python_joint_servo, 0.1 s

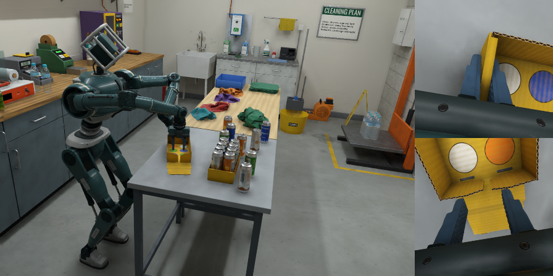R joints 103 11 -117 74 -70 71 -56, 523 -42 915, 1 0 -100, 92 38 0, 45. L joints 96 41 -126 122 -142 77 120, 462 214 853, 58 25 -78, 39 -92 -1, 9. Torso joints 377. Base. Camera 1101 -1555 1659, -25 89 -39, 95 29 7
right.servo_j([1.803, 0.191, -2.041, 1.300, -1.226, 1.239, -0.969])
right.gripper.move(0.045)
left.servo_j([1.669, 0.714, -2.191, 2.132, -2.485, 1.349, 2.100])
left.gripper.move(0.009)
torso.move(0.377)
base.move(0.000, 0.000, 0.000)

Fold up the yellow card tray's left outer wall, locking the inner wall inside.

right.servo_j([1.808, 0.202, -2.042, 1.322, -1.226, 1.238, -0.963])
left.servo_j([1.645, 0.700, -2.214, 2.143, -2.519, 1.364, 2.138])
left.gripper.move(0.007)
